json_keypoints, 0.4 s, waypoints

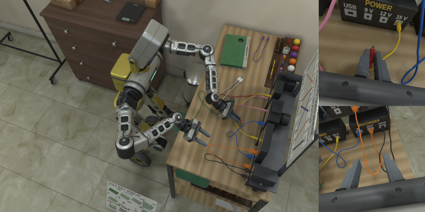R 500 -241 1004, 82 -2 -57, -2 -100 0, 45. L 627 11 877, 82 -6 -57, -8 -100 0, 11. Base. Camera 582 -847 2292, -26 47 -84, 93 37 -7
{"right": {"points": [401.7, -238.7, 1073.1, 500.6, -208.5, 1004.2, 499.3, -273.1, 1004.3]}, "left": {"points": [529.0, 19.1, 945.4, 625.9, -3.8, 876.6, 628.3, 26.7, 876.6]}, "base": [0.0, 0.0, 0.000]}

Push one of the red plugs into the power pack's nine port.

{"right": {"points": [401.9, -238.8, 1073.9, 500.7, -208.6, 1004.8, 499.4, -273.2, 1004.9]}, "left": {"points": [602.9, 30.7, 938.2, 701.4, 18.7, 870.0, 701.9, 38.7, 870.1]}}
